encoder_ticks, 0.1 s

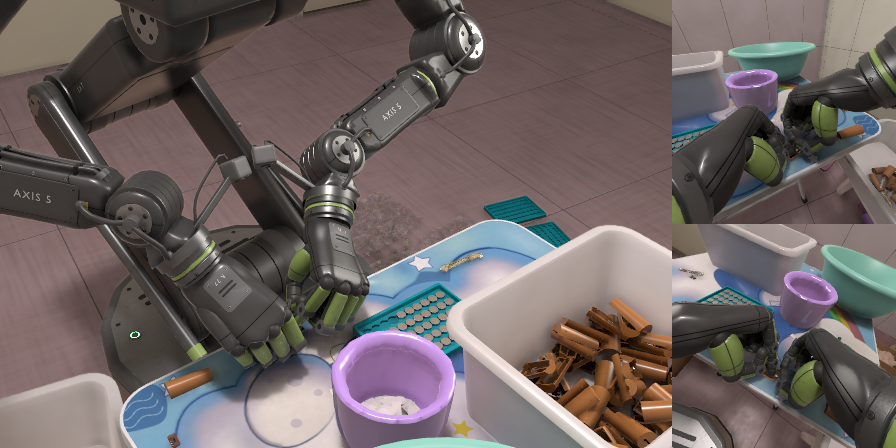R joints -14 50 -24 119 23 -41 52, 348 -211 8, 1 36 -93, 100 -2 1, 0, tips 17 40 106, 20 51 108, 6 44 68, -10 41 61, -22 40 55. L joints 32 9 -87 90 -16 -41 102, 350 -194 13, 1 -61 -79, -95 25 -20, 0, tips 21 -44 80, 19 -37 120, 6 -44 75, -10 -40 66, -22 -39 60. Torso joints 235. Camera 827 -602 624, -57 57 -59, 71 71 0
1888,2614,1780,3403,2306,1582,2641,0,17,40,106,20,51,108,6,44,68,-10,41,61,-22,40,55,2409,2150,1061,3072,1870,1585,3205,0,21,-44,80,19,-37,120,6,-44,75,-10,-40,66,-22,-39,60,235

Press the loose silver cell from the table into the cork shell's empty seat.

1888,2613,1779,3401,2306,1581,2640,0,17,41,105,20,49,106,6,44,69,-10,41,61,-22,40,56,2400,2149,1057,3054,1859,1590,3207,0,21,-45,81,18,-40,121,6,-44,75,-10,-40,66,-22,-38,61,235
